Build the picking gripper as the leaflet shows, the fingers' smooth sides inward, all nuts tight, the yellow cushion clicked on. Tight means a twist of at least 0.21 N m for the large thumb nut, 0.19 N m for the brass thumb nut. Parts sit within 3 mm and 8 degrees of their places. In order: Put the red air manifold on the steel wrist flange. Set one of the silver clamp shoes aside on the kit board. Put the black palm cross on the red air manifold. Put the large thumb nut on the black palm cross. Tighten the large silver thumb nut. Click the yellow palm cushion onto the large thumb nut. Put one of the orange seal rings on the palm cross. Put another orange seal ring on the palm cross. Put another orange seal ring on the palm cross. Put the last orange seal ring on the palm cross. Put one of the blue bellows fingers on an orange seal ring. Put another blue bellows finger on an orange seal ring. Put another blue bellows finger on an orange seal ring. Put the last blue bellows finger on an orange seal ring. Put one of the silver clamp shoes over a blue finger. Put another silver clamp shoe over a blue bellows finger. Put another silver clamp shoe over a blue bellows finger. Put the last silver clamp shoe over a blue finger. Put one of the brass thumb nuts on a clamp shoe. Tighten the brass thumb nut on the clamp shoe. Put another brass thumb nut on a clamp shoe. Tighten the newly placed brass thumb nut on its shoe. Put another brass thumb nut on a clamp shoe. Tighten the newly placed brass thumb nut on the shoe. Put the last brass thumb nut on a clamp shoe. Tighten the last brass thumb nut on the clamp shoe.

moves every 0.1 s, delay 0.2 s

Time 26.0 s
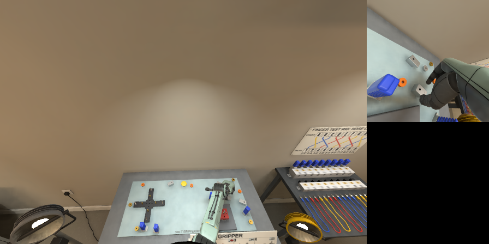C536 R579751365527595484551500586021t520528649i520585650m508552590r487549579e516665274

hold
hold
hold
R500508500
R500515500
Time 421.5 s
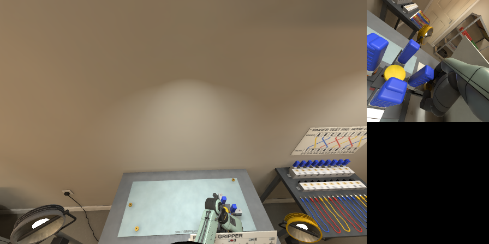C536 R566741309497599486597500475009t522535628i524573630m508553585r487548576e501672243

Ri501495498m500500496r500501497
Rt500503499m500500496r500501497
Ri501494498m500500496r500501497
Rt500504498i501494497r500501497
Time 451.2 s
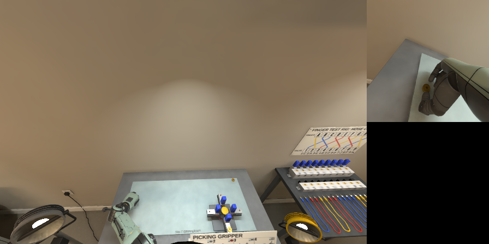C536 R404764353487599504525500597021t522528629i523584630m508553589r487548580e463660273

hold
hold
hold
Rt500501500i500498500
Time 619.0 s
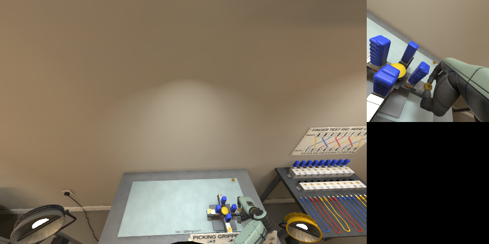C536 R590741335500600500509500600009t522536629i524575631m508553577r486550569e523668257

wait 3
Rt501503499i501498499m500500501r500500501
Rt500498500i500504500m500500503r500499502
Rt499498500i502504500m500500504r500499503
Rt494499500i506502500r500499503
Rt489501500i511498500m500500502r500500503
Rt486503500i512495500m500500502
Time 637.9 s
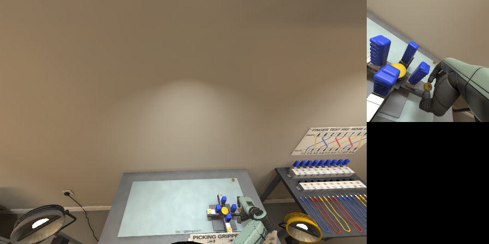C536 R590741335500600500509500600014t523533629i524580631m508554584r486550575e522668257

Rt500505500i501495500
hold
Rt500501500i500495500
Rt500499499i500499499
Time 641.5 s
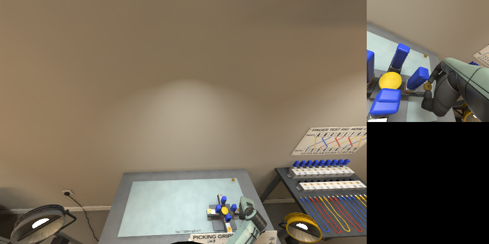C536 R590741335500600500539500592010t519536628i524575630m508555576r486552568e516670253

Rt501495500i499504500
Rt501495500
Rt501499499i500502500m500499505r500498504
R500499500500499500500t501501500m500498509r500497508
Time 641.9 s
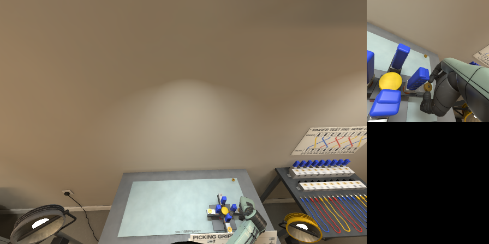C536 R590741335500600500539500592017t520531628i523579629m508554576r486552568e516670253

R500499500500496500500m500498509r500497508
R500500500500493500500t501501501i499501501m500500507r500499506
R500500500500489500500m500500505r500499504
R500500500500486500500r500500503
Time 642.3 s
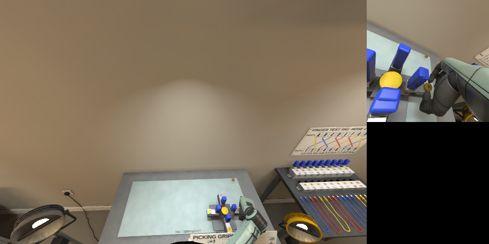C536 R590741335500600500536500593016t521531628i523581630m508552585r487549576e516670253

R500500500500486500500
R500500500500488500500r500500501
R500500500500491500500
R500500500500494500500
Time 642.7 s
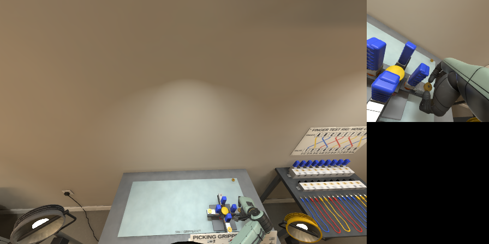C536 R590741335501600500516500599016t522531629i523581631m508552589r487549579e520669255

hold
hold
hold
hold
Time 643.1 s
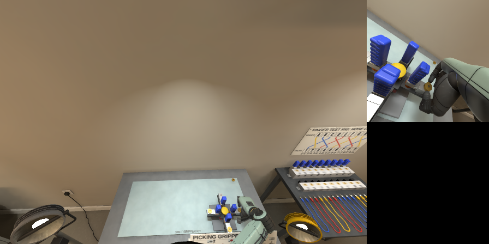C536 R590741335501600500509500600016t522531629i523581631m508552589r487548580e522669256

hold
Rt500503500i500497500
Rt500505500i500495500
hold
Ri500495500
Rt500497500i500495500
Rt500498499i500499499
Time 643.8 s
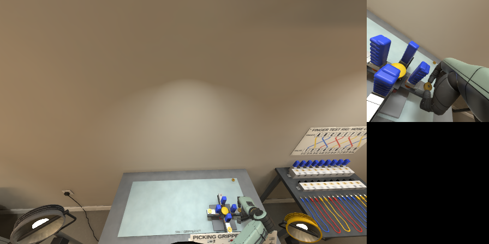C536 R590741335501600500509500600011t522535629i523577631m508552589r487548580e522669256

Rt501502498i501497498m500500499r500500498
Rt501507497i501494496m500500496r500500496
Rt501505498i501494497
Ri501495498m500500496r500500496
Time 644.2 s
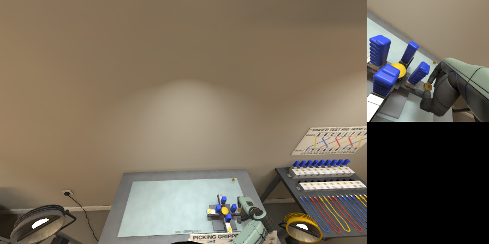C536 R590741335501600500509500600010t522535628i524575630m508552588r487548578e522669256

Rt500504500m500500496r500500497
Rt500504499i501494498m500500496r500500497
Rm500500496r500501497
Rm500500496r500501497
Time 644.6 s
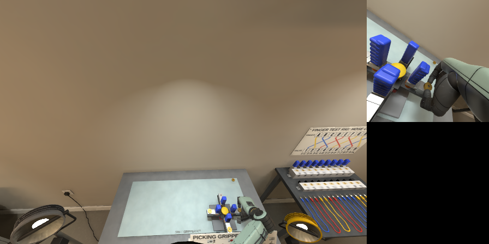C536 R590741335501600500509500600008t522536628i524575630m508552583r487548573e522669256

Rm500500496r500501497
Rm500501497r500501497
Rt501505498m500501498
Ri501493497r500501498
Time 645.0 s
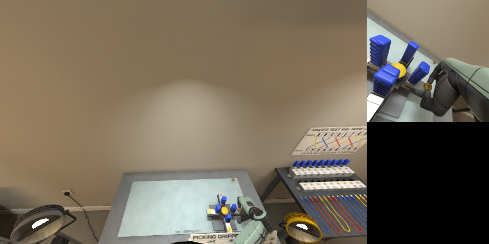C536 R590741335501600500509500600008t522536628i524575630m508553578r487550570e522669256

Rm500501499r500502499
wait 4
Rt501506498i501495498m500500501r500500501
Rt500499500i500504500m500500503r500499502
Rt499497500i501505500r500499503
Rt495498500i506503500m500500503r500499503
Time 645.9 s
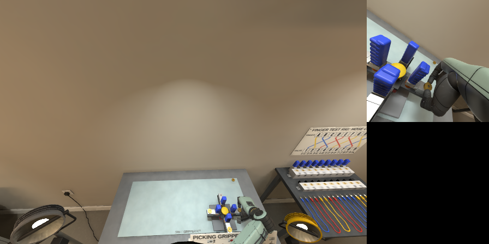C536 R590741335500600500509500600009t522536628i524575630m508554576r487552568e522669256

Rt489500500i510499500m500500503
Rt487503500i512495500r500500502
Rt490505500i508494500m500500502
Rt497507499i502493499r500500502
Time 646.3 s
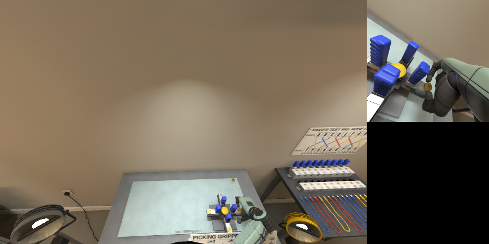C536 R590741335501600500509500600012t514535628i532578630m508554580r487551571e522669256

Rt504510498i496491497m500500501
Rt508511497i494489496m500500501
Rt508507498i494491496
Rt508506498m500500501r500500501
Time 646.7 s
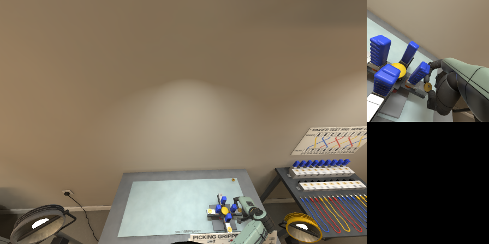C536 R590741335501600500509500600001t509542627i536570630m508554582r487551573e522669256

Rt509506498i495493496
Rt510506497i495493495
Rt510506496i494493495
Rt511506496i494493495
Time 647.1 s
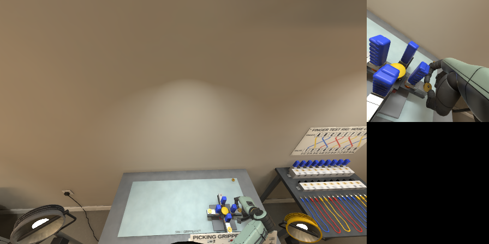C536 R590741335501600500509500600001t511542628i534571630m508554583r487551574e522668256

Rt511506496i495493496m500500501
Rt511507496i496493496
Rt511507497
Rt507497500i497503500
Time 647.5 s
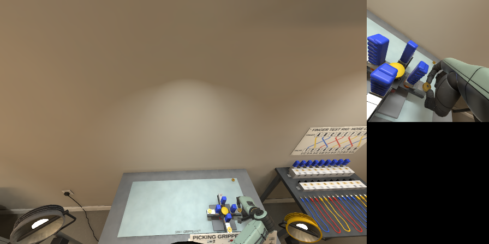C536 R591741335501600500509500600004t515540627i527572630m508554584r487551574e523668257

Rt507495500i499506500
Rt505495500i500506500
Rt499498500i504503500
Rt492500500i509500500
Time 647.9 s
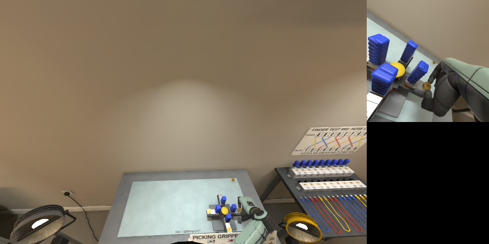C536 R590741335500600500509500600011t521535628i524577630m508554584r487551574e523668257

Rt487502500i512496500
Rt488504500i510494500
Rt494506500i504494500
Rt502509499i498492498
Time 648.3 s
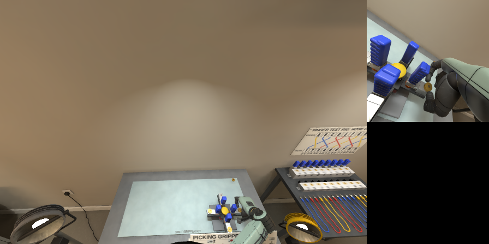C536 R590741335500600500509500600011t511535628i535576630m508554584r487551574e522669256

Rt507511498i494490497
Rt509508498i494491496
Ri495492497
hold
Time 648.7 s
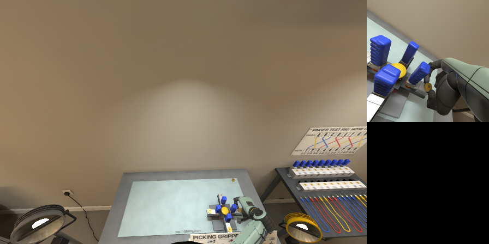C536 R590741335501600500509500600000t509543628i535570630m508554584r487551574e523669256

Rt508506497i496492496
Rt509506497i495492495
hold
Rt510506497i495493495
hold
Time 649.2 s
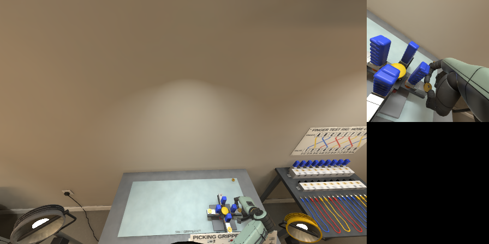C536 R590741335501600500509499600002t511541628i534571631m508554584r487551574e523668257

Ri496493496
Rt503497500i498502500
Rt502496500i500504500
Rt502495500i502505500
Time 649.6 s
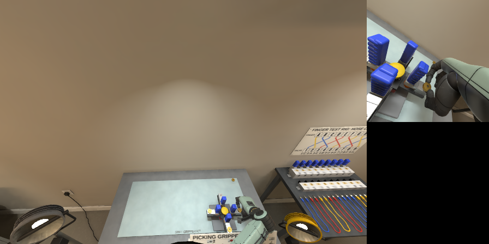C536 R591741335501600500509500600003t514541628i530572630m508554584r487551574e522668257

Rt500497500i503503500
Rt496499500i504501500
Rt493501500i506498500
Rt493503500i507496500
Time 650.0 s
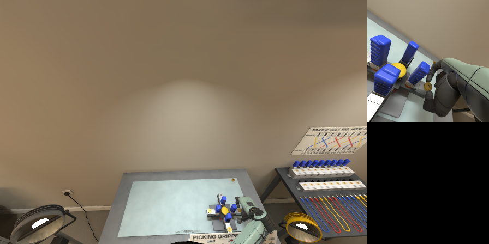C536 R590741335500600500509500600011t515535628i531577630m508554584r487551574e523669257

Rt496504500i504495500
Rt501507500i499493499
Rt506510498i494491497
Rt508511497i493490496
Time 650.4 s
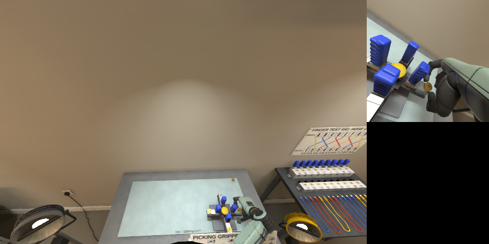C536 R590741335501600500509500600007t507538628i538573630m508554584r487551574e522669256

Rt508507498
Ri496492496
hold
Ri496493496
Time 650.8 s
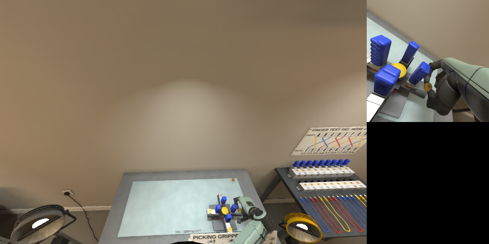C536 R590741335501600500509500600001t510542628i535570630m508554584r487551574e522669256

Rt508506497i495493496
hold
hold
hold
Ri496492496
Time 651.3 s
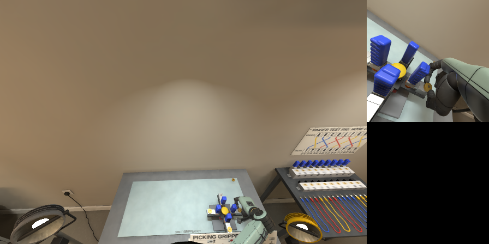C536 R590741335501600500509499600002t511542628i534571631m508554584r487551574e523668256

Rt501498500i500501500
Rt499496500i502504500
Rt499496500
Rt498497500i502502499
Rt497499500i502500499
Rt497501500i503498500
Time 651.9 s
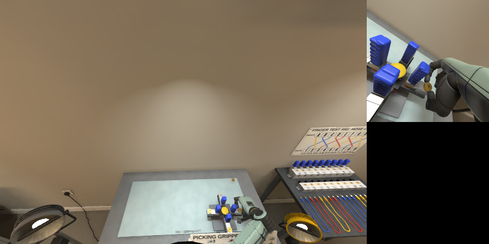C536 R590741335500600500509500600007t510538628i535574631m508554584r487551574e523668256

hold
Rt501504499i500496499
Rt505508498i495493497
Rt508511497i493490496
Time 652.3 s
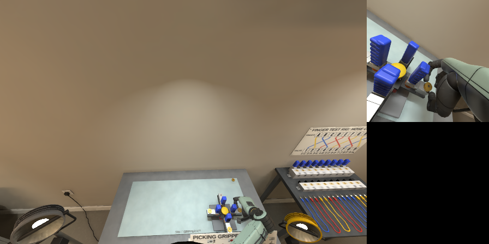C536 R590741335501600500509500600007t507538628i538573630m508554584r487551574e522669256

Rt508508499
hold
Rt507506498
hold
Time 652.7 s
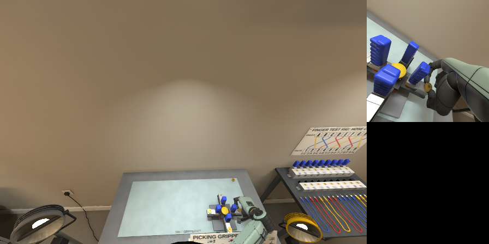C536 R590741335501600500509500600001t510542628i535570630m508554584r487551574e523669256

hold
Rt507506498
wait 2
Ri495492496
Rt505508497
Rt502503498i498496497
Rt498497500i502501499
Rt498495500i504503500
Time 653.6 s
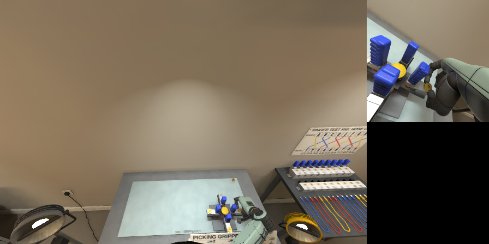C536 R590741335500600500509500600001t510542628i534571631m508554584r487551574e523669257

Rt501495500i500505500
Rt506496500i495506500
Rt511496500i490505500
Rt511497500i489503500
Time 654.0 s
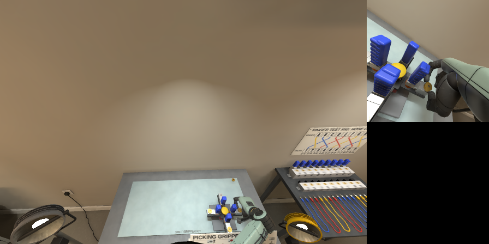C536 R590741335501600500509500600007t509538628i537574630m508554584r487551574e522669256

Rt499500500i501500500
Rt502498501i497501500m500499505r500498504
Rt503498501i497502500r500498505
Rm500499504
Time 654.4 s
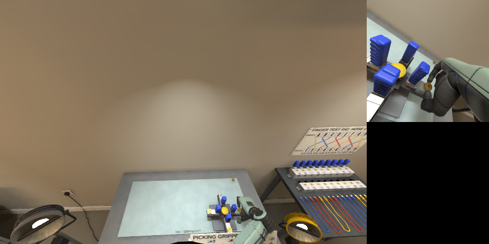C536 R590741335501600500509500600013t519534628i527579630m508554584r487551574e522669256

R500493500t502495500i497504500r500499502
R500485501
R500475502
R501467504i500501500
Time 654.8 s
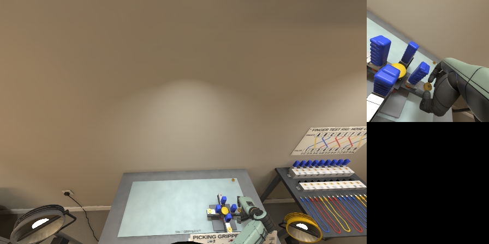C536 R590740335501600500509499600016t522532629i523581630m508553589r487549579e522669256

R503460510500501500500
R504457517
R505460526499502499500
R507467534499503498500
